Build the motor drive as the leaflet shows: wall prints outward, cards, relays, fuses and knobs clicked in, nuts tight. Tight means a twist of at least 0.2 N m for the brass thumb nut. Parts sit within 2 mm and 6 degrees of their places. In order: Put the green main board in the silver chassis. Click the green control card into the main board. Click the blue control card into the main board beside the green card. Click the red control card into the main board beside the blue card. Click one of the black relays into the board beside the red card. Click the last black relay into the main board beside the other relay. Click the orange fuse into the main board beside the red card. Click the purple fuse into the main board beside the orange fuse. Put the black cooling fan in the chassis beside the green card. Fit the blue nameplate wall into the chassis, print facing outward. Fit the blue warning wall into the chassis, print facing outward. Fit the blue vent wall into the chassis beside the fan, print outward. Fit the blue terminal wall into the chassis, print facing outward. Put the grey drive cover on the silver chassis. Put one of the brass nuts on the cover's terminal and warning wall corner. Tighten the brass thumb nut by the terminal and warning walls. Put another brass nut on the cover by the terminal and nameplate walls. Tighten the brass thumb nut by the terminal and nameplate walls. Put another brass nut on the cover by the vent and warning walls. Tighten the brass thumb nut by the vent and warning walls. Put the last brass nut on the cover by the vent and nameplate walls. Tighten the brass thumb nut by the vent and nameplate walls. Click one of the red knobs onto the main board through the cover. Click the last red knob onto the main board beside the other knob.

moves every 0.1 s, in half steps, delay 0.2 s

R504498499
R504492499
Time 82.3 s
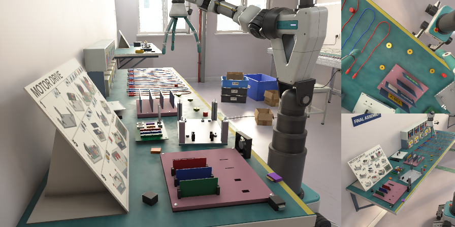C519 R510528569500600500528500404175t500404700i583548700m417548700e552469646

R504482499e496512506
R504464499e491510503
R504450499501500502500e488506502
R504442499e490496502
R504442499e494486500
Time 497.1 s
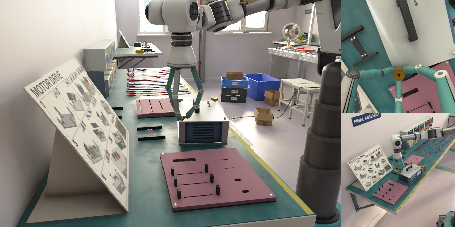C519 R508564439500600500556500417019t500485698i515509698m488508698e545492520

R504502499500598500500
R504502499500552500500
hold
hold
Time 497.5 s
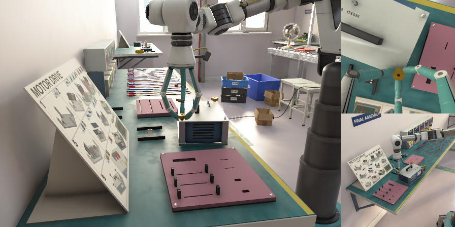C519 R509564439500600500481500402019t500485698i514509698m487508698e546495520

hold
R504500499501498502500t501511497i480491493m515493495
R503500497501488502500t500504499i493497498m505497498
R501500497500446500500t500499500i501500500m499500500
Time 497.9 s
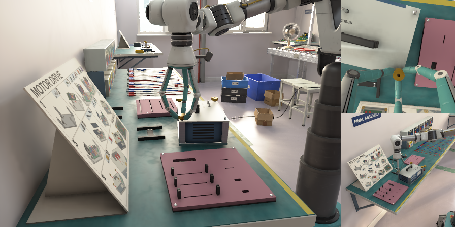C519 R509564439500600500473500404019t500485698i514509698m487508698e546496520

R501500497500400500500t500499500i501501500m499501500
R501500497500366500500t500498500i502501500m500502500
R501498497500354500500t500498500i502501500m499502500
R501498497500352500500t500497500i503501500m498502500
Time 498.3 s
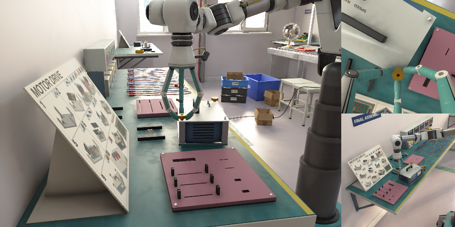C519 R508564439500600500509500400023t500482698i516510698m485508698e546495520

R501498497503352501500m498501500
R501498497503350501500t500497500m497502500
R503496497500350500500i502500501m497501501
R506498498500350500500t500498501i502500501m497501501
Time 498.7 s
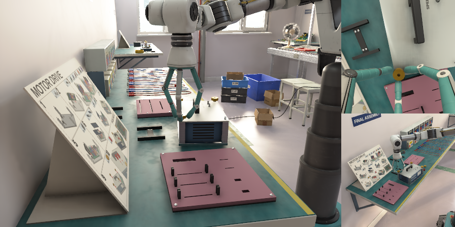C519 R508564438500600500583501444029t500479699i519512699m483510698e545492520

R506498498500352500500t500498501m498501501
R504498500501350502500
R504498499500350500500
R504498500502350499500m499500500
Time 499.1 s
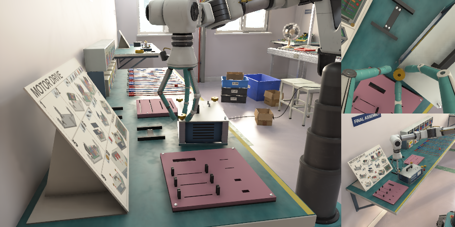C519 R509564438500600500595500530034t500476699i521512699m480512699e544489520

R504498500502352499500
R504496500500352500500
R504496500500352500500e499496503
R504498500500350500500
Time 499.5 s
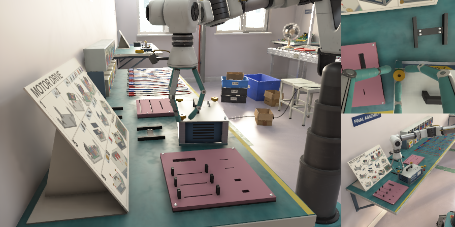C519 R509564438500600501537500593035t500476699i521512699m479512700e544487520

R504498500500350500500
R502498499500350500500
R503498501500350500500
R503498501500350500500
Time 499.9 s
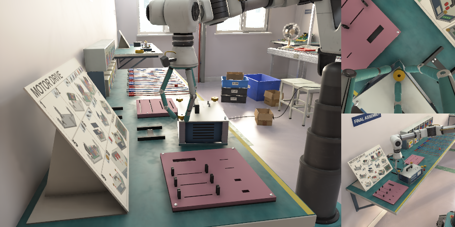C519 R509564439500600500450500587035t500476699i521512699m479512700e543486521

R503498501501350502500
R502498499501352502500
R502498499502352499500
R500498500502350499500
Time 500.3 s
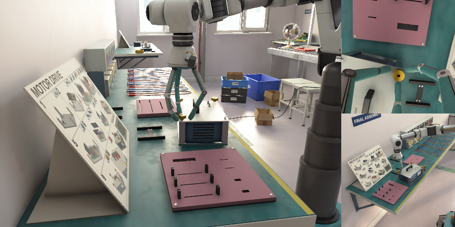C519 R509564439499600500401499516035t500476699i521512699m479512700e543484522

R500498500502358499500
R502498499500400500500
R502496499500448500500
hold
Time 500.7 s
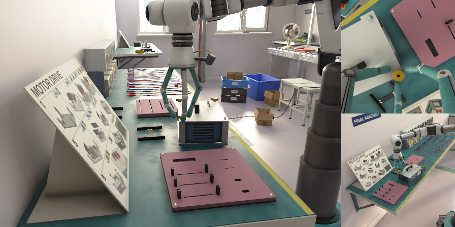C519 R509564439500600500424500435035t500476699i521512699m479512700e543483521

hold
hold
R502498499500504500500t500503500i498499500m503499500
R501498497500508500500t500505500i496498500m504498500
R501498497500518500500t500505500i496498500m504498500
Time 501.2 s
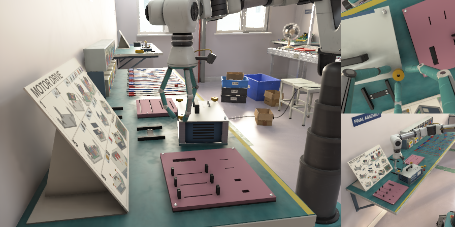C519 R509564439500600500433500425035t500476699i521512699m479512700e543483521

R504498499500534500500t500505500i496498500m504497500
R504498499501570502500t500502499i497498499m503498499
R504498499501606502500t500508498i490494497m510494497e504512499
R504498499500632500500t500514495i482490493m518490493
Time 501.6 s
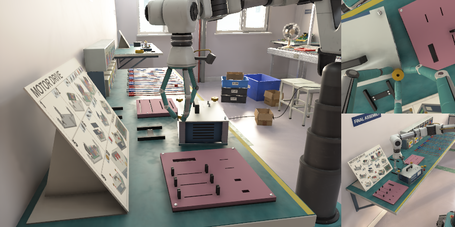C519 R509564439500600500426500432025t500481700i516510699m483510699e543483521

R504498499498644501500t500519493i476488490m522487490
R504498499498646501500m521488491
R503496497498646501500
R503496497500646500500i477487490m521489491
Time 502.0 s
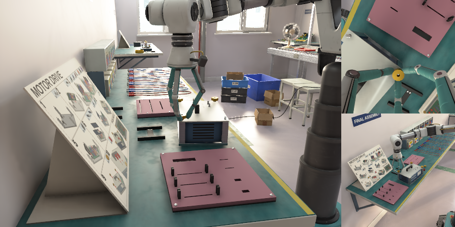C519 R509564439500600500400500496019t500484698i515508699m487507698e543484521

R503496497500648500500
R503496497500648500500
R501496497500648500500
R501496497500646500500
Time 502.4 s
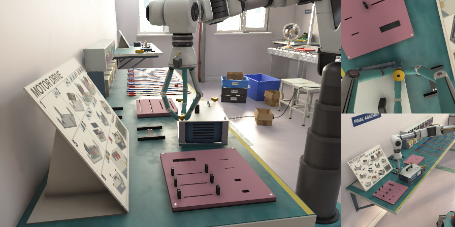C519 R509564439500600500433500574019t500485698i514509699m487507698e543486521

R501496497501646502500t500510497i484490494m515493495e505514496
R501496497499646503500
R501496497499646503500t500511497i483489493m516492494
R501496497498648501500t500512496i481489492m517490493
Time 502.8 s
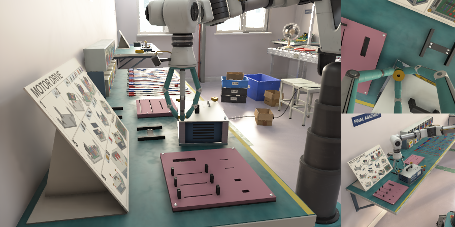C519 R509564439500600500514499599019t500485698i514509699m487508698e544487521

R501498497500648500500t500514496i479488491m519489492
R500498500500648500500t500516495i476487490m521487491
R502498499500646500500
R502496499500646500500
